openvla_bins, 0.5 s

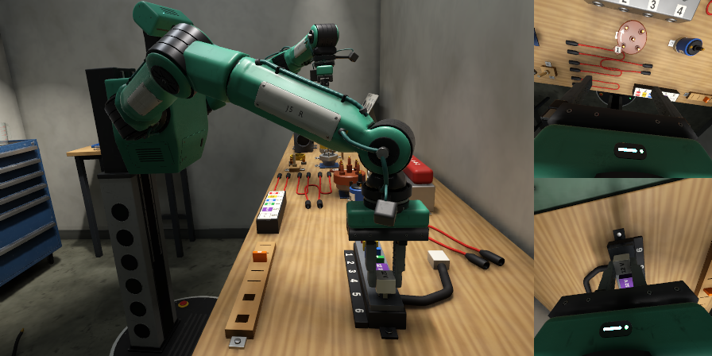R 183 156 552, 7 96 26, -99 3 15, 27. L 187 -232 1132, 7 96 26, -15 27 -95, 110. Base. Camera 377, -7 -96 -26

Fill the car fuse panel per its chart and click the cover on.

128 132 129 128 128 128 0 128 128 128 128 128 128 255 128 128 128
